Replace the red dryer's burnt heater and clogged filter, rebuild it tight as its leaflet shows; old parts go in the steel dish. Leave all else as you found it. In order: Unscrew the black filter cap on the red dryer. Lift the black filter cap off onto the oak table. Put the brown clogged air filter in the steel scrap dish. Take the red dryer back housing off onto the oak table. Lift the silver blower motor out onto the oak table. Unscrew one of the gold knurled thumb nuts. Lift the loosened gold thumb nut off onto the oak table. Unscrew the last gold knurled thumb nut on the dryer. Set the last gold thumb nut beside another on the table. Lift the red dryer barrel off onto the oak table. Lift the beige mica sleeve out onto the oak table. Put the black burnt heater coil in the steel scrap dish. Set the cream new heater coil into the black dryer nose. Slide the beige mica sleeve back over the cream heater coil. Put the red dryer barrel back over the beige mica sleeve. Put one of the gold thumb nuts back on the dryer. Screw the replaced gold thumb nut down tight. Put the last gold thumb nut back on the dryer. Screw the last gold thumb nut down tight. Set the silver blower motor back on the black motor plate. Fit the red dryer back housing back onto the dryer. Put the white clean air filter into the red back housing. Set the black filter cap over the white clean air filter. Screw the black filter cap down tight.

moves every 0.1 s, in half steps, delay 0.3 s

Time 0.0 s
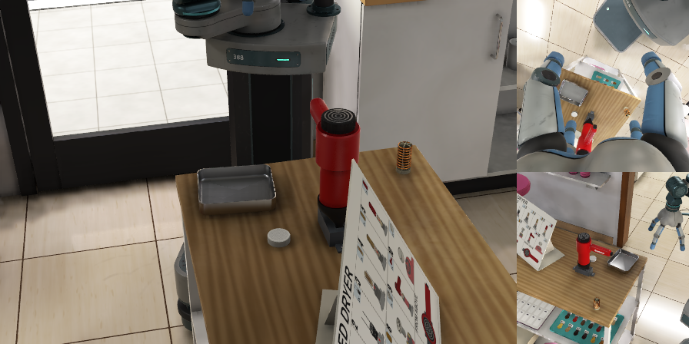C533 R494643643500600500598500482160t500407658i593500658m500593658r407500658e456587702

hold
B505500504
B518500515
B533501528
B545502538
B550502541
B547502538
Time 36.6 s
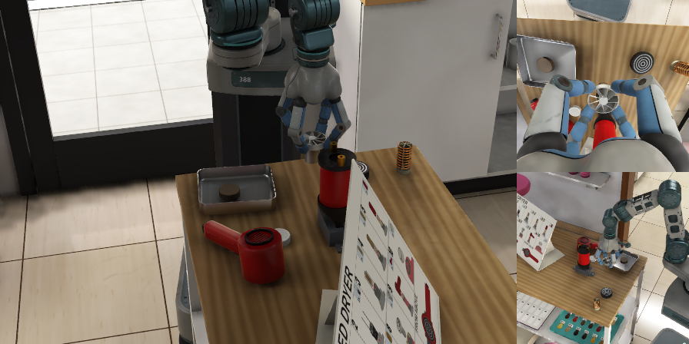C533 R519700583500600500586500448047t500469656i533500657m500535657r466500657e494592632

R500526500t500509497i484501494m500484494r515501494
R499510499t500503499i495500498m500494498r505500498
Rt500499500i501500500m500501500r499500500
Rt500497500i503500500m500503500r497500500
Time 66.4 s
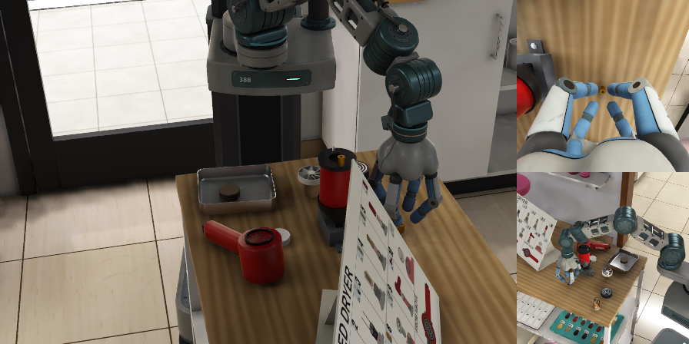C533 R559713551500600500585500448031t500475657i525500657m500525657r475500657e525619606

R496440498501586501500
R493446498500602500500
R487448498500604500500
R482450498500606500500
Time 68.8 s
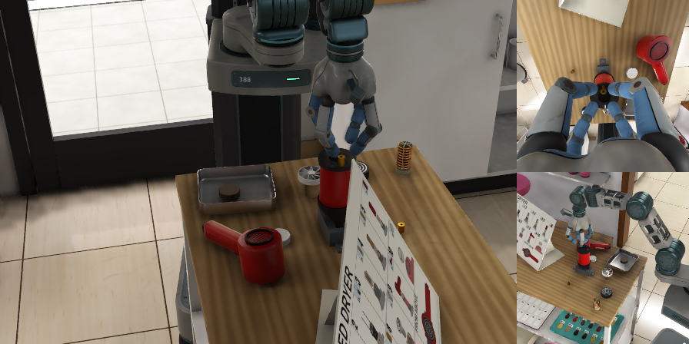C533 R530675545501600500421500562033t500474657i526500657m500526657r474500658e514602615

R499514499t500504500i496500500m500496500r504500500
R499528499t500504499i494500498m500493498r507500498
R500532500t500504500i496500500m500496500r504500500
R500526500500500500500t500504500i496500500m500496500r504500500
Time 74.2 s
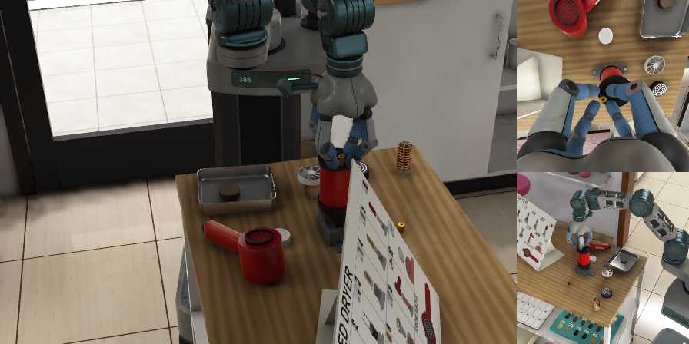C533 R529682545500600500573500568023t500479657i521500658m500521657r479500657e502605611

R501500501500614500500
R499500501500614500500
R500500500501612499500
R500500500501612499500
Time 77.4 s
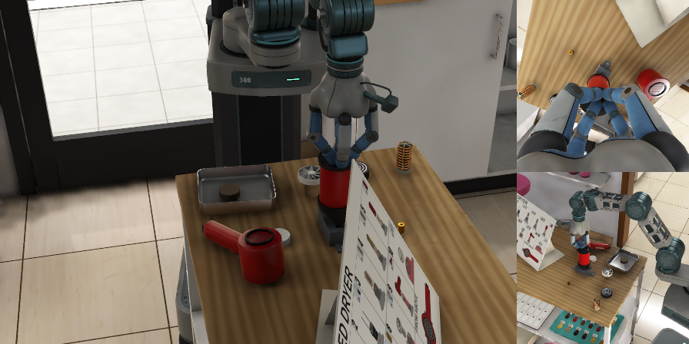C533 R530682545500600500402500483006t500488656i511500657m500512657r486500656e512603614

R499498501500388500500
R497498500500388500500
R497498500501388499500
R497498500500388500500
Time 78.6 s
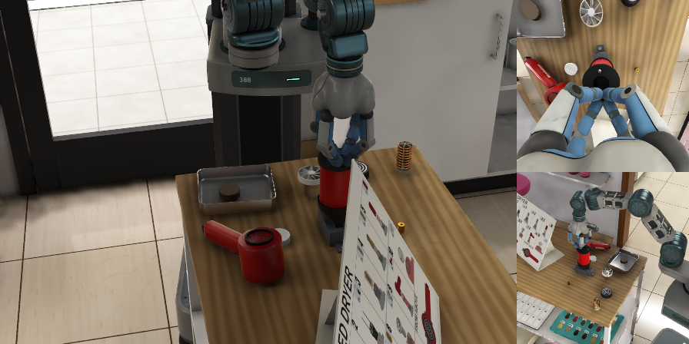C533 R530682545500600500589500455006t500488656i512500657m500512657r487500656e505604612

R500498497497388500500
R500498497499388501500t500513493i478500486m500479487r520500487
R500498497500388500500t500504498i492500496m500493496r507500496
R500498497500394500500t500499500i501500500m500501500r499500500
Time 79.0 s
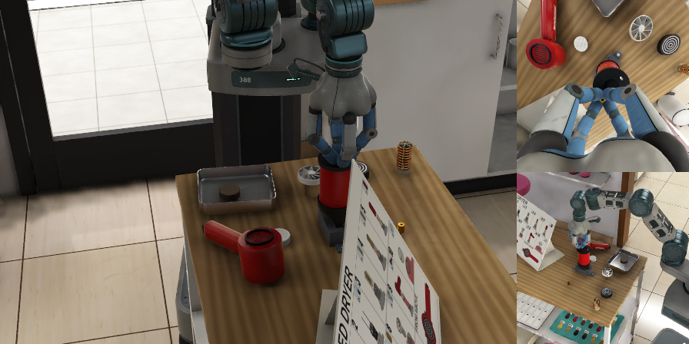C533 R529682545500600500593499536006t500488656i511500657m500512657r487500656e503605611

R501498499499432499500t500497500i503500500m500503500r497500500
Rt500495500i505500500m500504500r495500500
R500500500500496500500t500493500i508500499m500506499r494500500
Rt500495501m500505500r496500501
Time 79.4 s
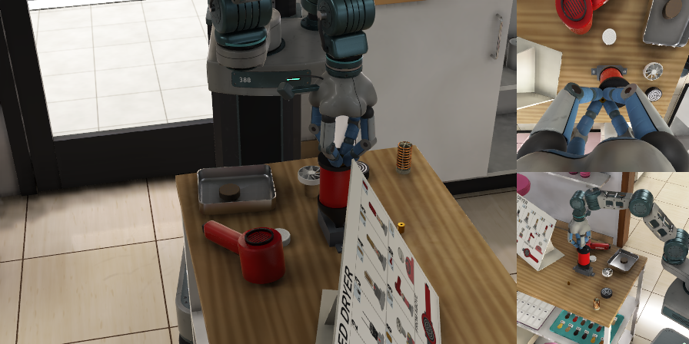C533 R529682545500600501548500588008t500487657i513500658m500514657r485500657e502607611

Ri504500500
hold
hold
R501500501
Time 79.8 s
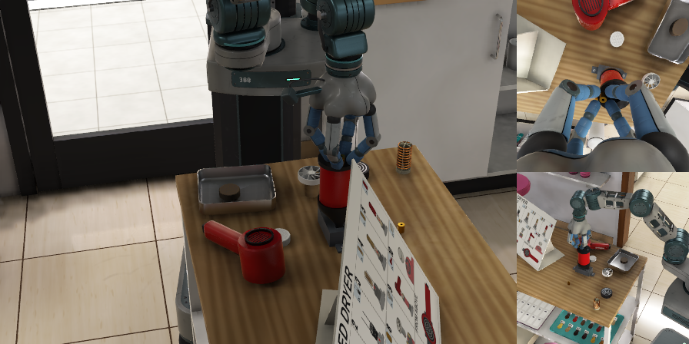C533 R529681545500600500538500593021t500480657i520500657m500520657r480500657e501607611

hold
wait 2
R500500500500546500500
R500500500500592500500
R503500500500612500500e501496501
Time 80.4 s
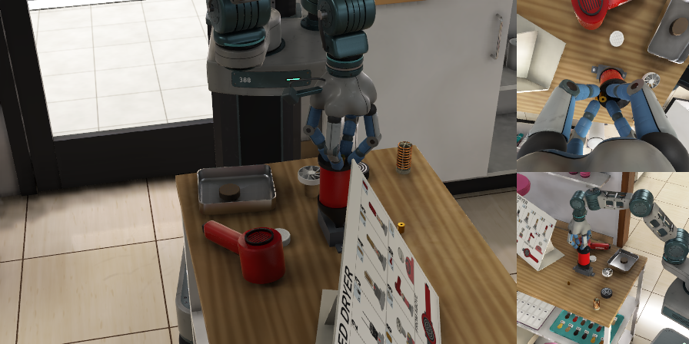C533 R530682545500600500538500593023t500479657i521500657m500521657r479500658e502607611

R500500500500614500500
R499500499500614500500
R500500500500612500500
R501500501500612500500
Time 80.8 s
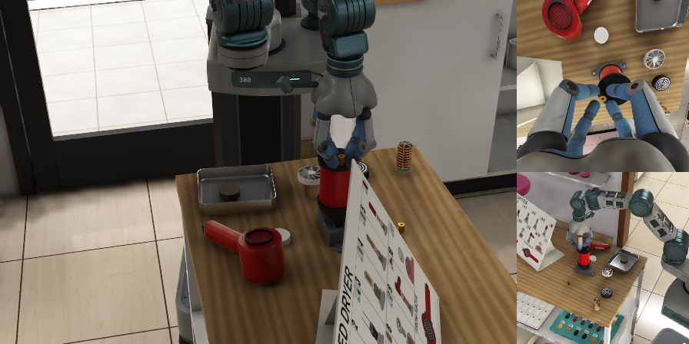C533 R530682545500600500580500560023t500479657i521500657m500521657r479500658e502606611

R499498501500612500500
R499498499500612500500
R500500500501612501500
R500500500500614500500
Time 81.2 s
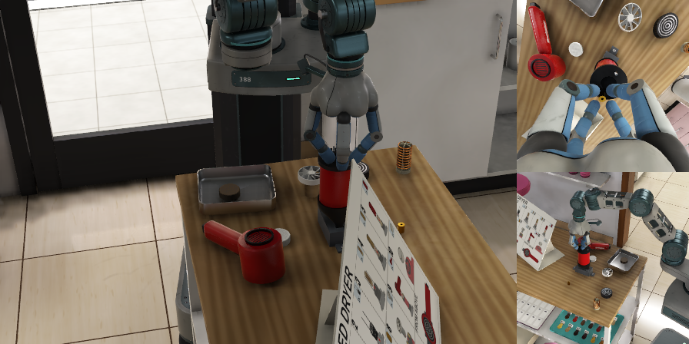C533 R530682545500600500598500482023t500479657i521500657m500521657r479500658e504604612

R500500500500614500500
R500500500500612500500
R500500500500612500500
R500500500500612500500
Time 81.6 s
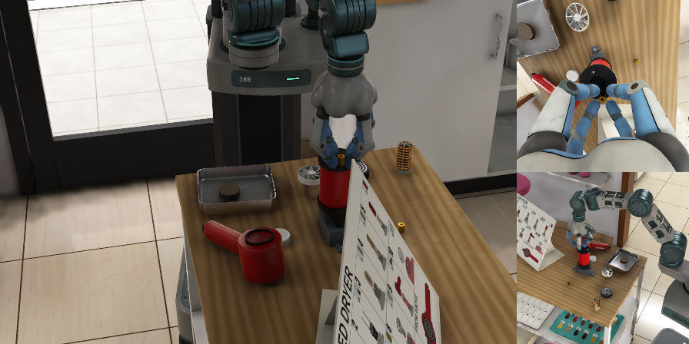C533 R530681545500600500543500410023t500479657i521500657m500521657r479500658e507603612

R499500501500612500500
R500500500500612500500
R500500500500612500500
R500500500500614500500
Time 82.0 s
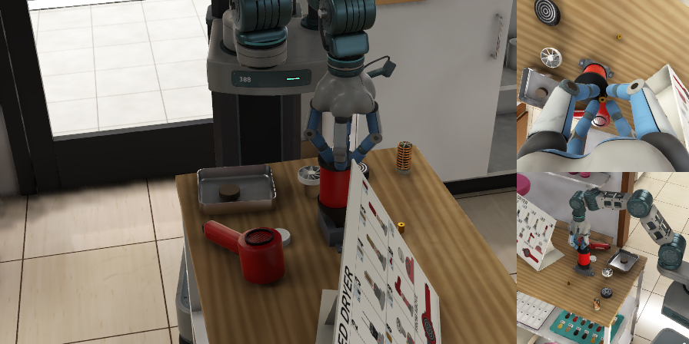C533 R530681545500600500463500407023t500479657i521500657m500521657r479500658e509603613

R500500500500614500500
R500498500500612500500
R500498500500612500500t500505500i495500500m500496500r505500500
R500500500499612501500
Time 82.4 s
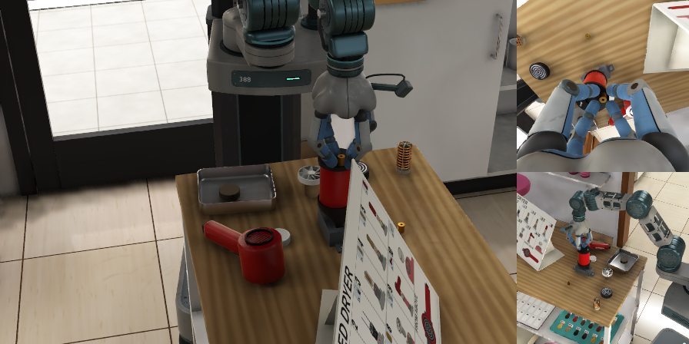C533 R530682545500600500406500465023t500479657i521500657m500521657r479500658e512603613

R500500500499604501500t500505500i495500500m500496500r505500500
R500500500500566500500t500505500i495500500m500495500r505500500
R500500500500526500500t500505500i495500500r505500500
Rt500505500i495500500m500495500r505500500
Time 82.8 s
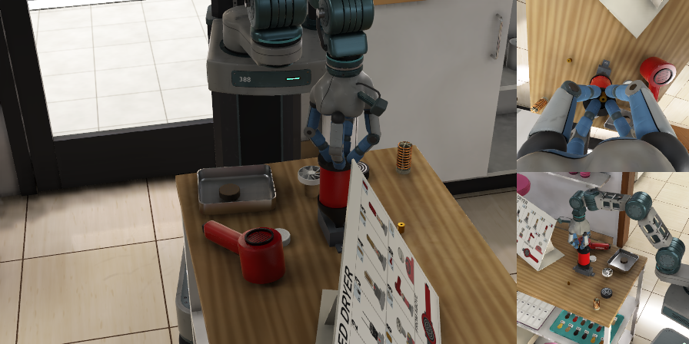C533 R530681545500600500407500536017t500483657i518500657m500519657r482500658e514603614

R500500500t500504498i494500497m500495497r506500497
R499500501500490500500t500511493i483500490m500483490r517500489
R499502501500452500500t500517488i473500481m500473482r527500481
R500500500500412500500t500518488i472500480m500472481r528500480
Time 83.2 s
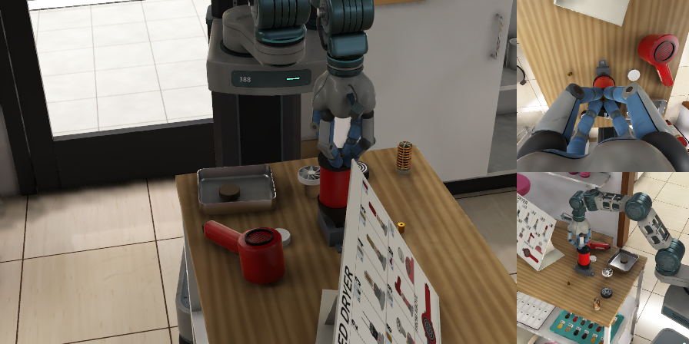C533 R530681545500600500422500562009t500487658i515500658m500516658r486500659e515603614

R500498500500392500500i473500481m500473482r527500481
R500498500500388500500
R499498499500388500500
R499498499500388500500
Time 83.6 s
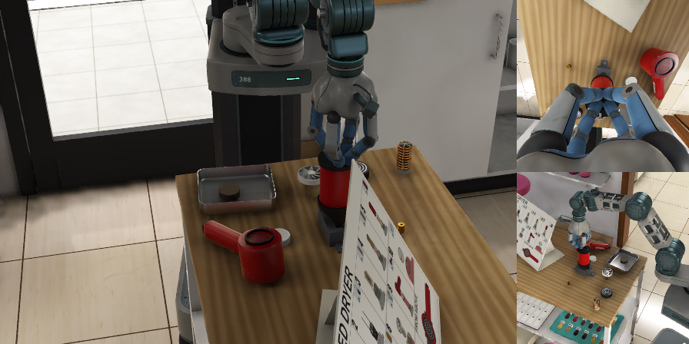C533 R530682545500600500403500523006t500489656i513500657m500514657r488500657e513603614

R499498499500386500500
R500498500501386499500
R501498499501388499500
R501498499499388499500
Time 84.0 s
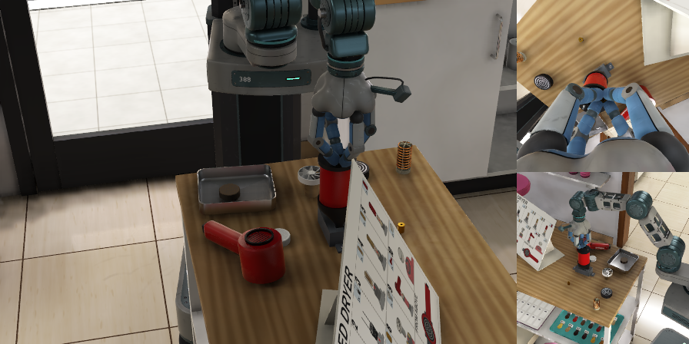C533 R530682545500600500412500453006t500489656i513500657m500513656r488500657e511603614

R501498499499386499500
R501498499500386500500
R501498499500388500500
R501498499500388500500
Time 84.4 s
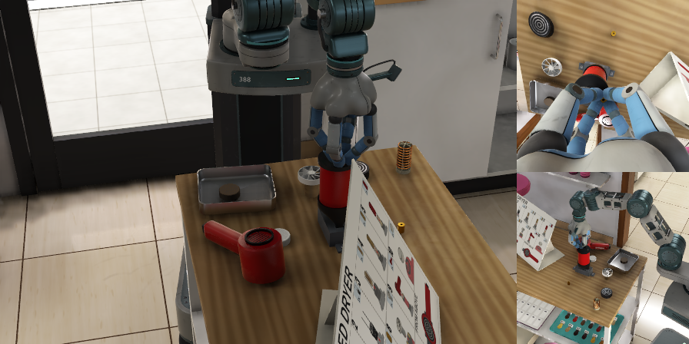C533 R530682545500600500475500403006t500489656i513500657m500513656r488500657e509603613

R501498499500386500500
R501498499500386500500
R503498500500388500500
R503498500500388500500e485510495
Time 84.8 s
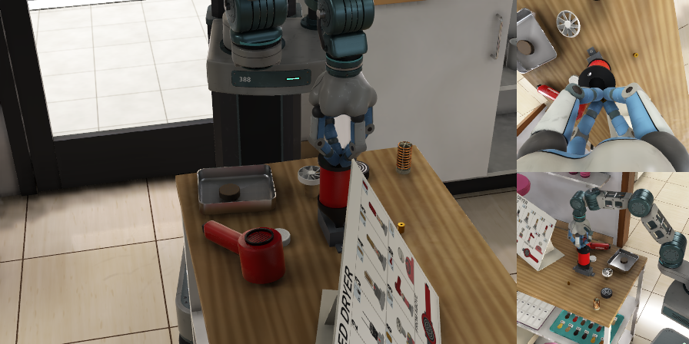C533 R529682545500600500555500416006t500489656i513500657m500513656r488500657e506603612

R503498500500386500500
R503498500500386500500
R503498500500388500500
R501498501500388500500t500513493i479500487m500479488r521500487
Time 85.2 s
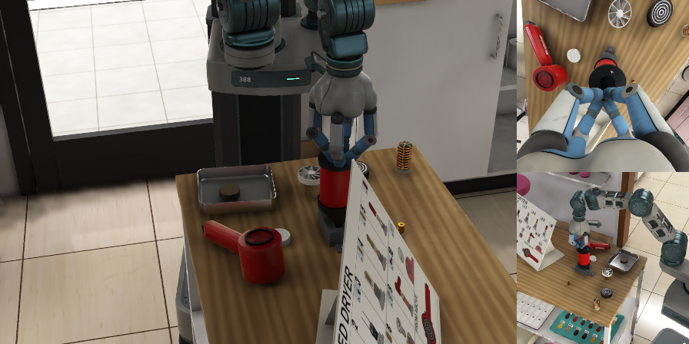C533 R529682545500600500600500494006t500489656i513500657m500513656r488500657e503605611

R501498501500386500500t500504498i493500496m500493496r507500496
R501498501500394500500t500499500i501500500m500501500r499500500
R501498501500432500500t500497500i503500500m500503500r497500500
Rt500496500i504500500m500505500r495500500
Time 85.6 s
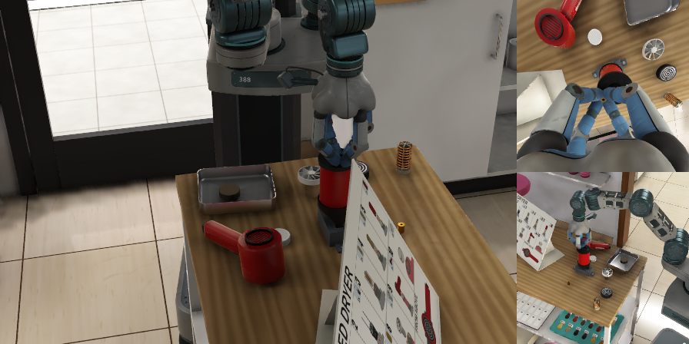C533 R529682545500600500578500562006t500489656i513500657m500513656r488500657e502606611

Rt500493500i506500500m500507500r493500500
Rt500494500m500504500
Ri503500500
hold
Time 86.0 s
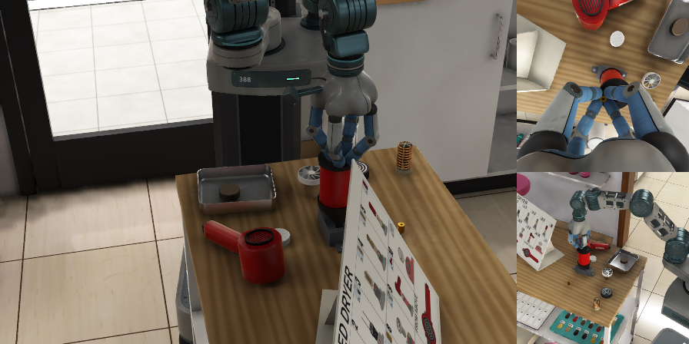C533 R530681545500600500538500593013t500485657i516500657m500516657r485500657e501607611

R497500500
R496500498m500500501
hold
hold
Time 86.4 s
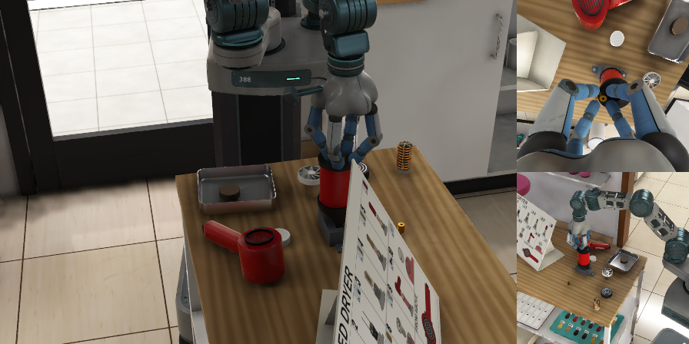C533 R530681545500600500538500592023t500479657i521500657m500521657r479500657e501607611

hold
R501500501500546500500
R501500501500592500500
R501500501500610500500
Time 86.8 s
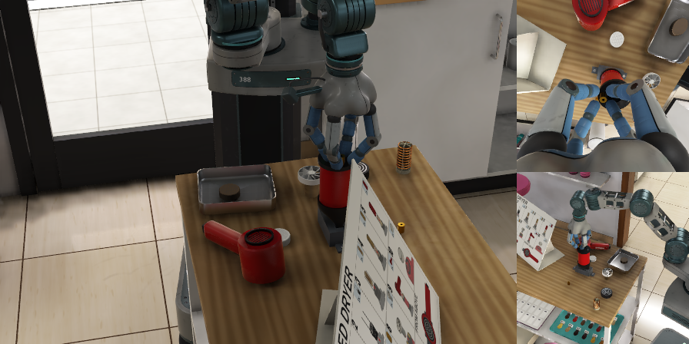C533 R529681545500600500538500592023t500479657i521500657m500521658r479500657e501607611

R499498499500612500500
R499500499500614500500
R500500500500614500500
R501500501500612500500
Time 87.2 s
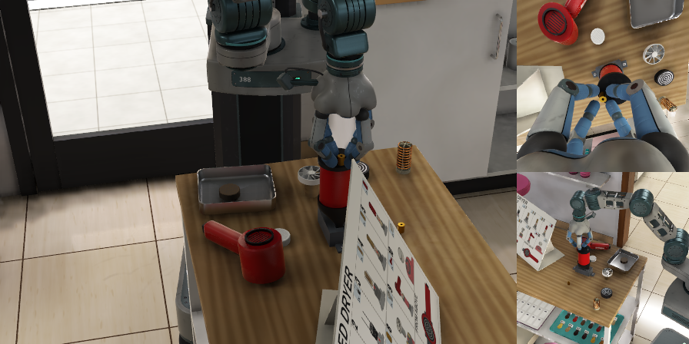C533 R530681545500600500585500552023t500479657i521500657m500521658r479500657e502606611

R500500500500612500500
R500500500500612500500
R500500500500612500500
R500500500500612500500
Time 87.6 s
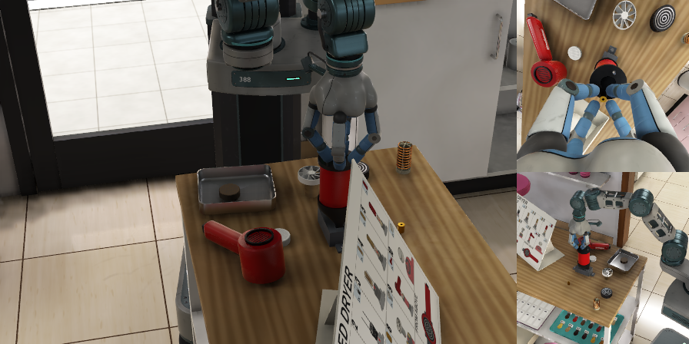C533 R530681545500600500596500472023t500479657i521500657m500521658r479500657e504604612

R500498500500614500500
R500498500500614500500
R500500500500612500500
R500500500500612500500
